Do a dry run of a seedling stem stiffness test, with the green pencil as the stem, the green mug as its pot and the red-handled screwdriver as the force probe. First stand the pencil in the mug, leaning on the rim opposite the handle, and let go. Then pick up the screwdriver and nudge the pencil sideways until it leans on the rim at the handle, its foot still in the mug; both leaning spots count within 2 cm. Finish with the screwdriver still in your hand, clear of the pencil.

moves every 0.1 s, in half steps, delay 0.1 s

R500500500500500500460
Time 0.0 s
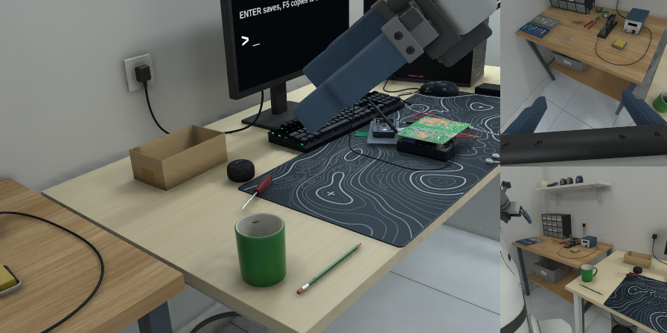C524 R506528348422562509515504599110e634465378

R501508511504498501460
R505520525508494500460
R509538547515488500460
R514552565520484498460
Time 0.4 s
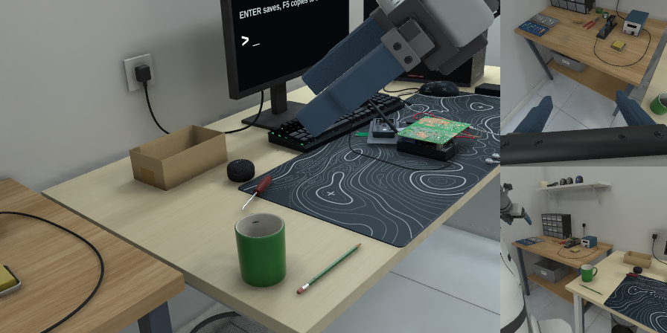C524 R507531351422562509512501599087e634465378

R516566578522482496461
R517570582523480494500
R518574585521480494500
R520574586519480491500
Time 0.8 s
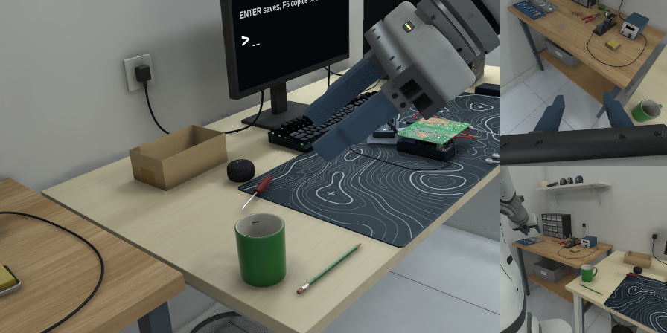C524 R509544367422563508498485599051e636464380

R520576586518480489500
R518576585516480488500
R518578585512482487500
R520578586509482484500
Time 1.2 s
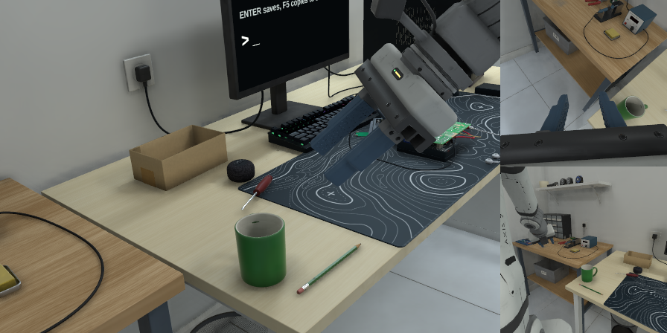C524 R513559384426567505483474595044e633465382

R522578584505482483500
R521576584503482482500
R521576584501480482500
R521578584500480481500
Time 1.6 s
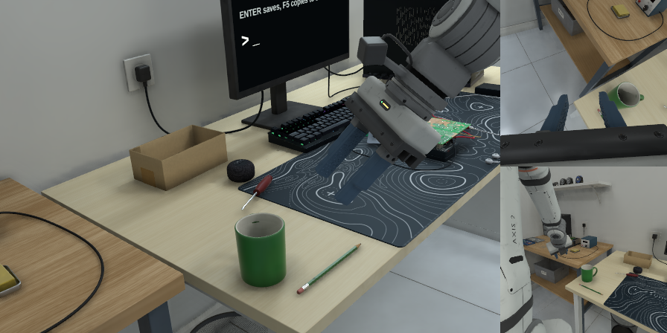C524 R517575401435576498467474591044e623466387

R521578584497480482500
R521576582495480484500
R521574582493478483500
R522576580493478483500
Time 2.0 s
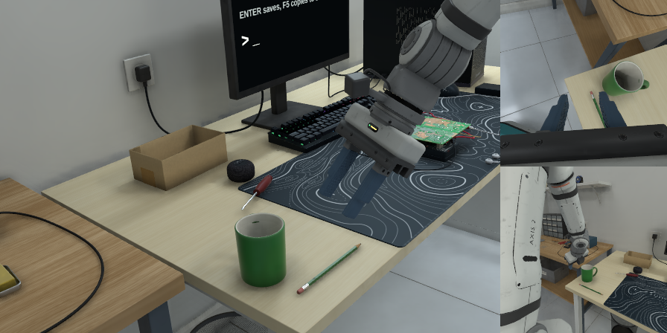C524 R521590418445583487452482586044e611471398

R521576582490476484500
R522574580490476486500
R520570577491476487500
R519562568493476489500
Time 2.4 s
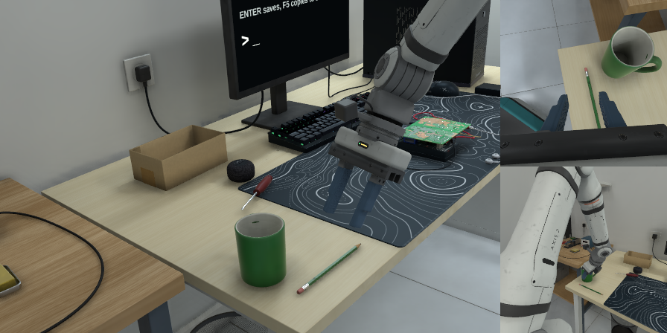C524 R526605434457586473436493577044e599481414

R515548553494480492500
R512534537495486494500
R506518521
R501508509501498498500
